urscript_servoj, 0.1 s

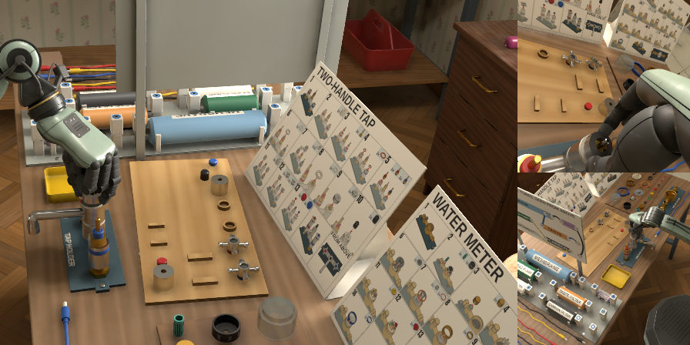R joints -34 -7 123 -32 -96 52, 456 138 133, 0 0 -100, 89 -46 0, 15, tips 18 32 148, 20 80 150, 8 52 77, -13 49 69. Torso joints 757. Base. Camera 620 -978 929, 10 83 -55, 99 -6 9
servoj([-0.6011, -0.1153, 2.1542, -0.5602, -1.6767, 0.9127])
rq_move(223)
set_thumb([0.018, 0.032, 0.148])
set_index([0.020, 0.080, 0.150])
set_middle([0.008, 0.052, 0.077])
set_ring([-0.013, 0.049, 0.069])
set_torso([0.757])
set_base([0.000, 0.000, 0.0000])

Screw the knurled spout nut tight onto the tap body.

servoj([-0.6452, -0.0586, 2.0988, -0.6456, -1.8038, 1.0957])
rq_move(226)
set_middle([0.008, 0.052, 0.078])
set_ring([-0.013, 0.049, 0.071])
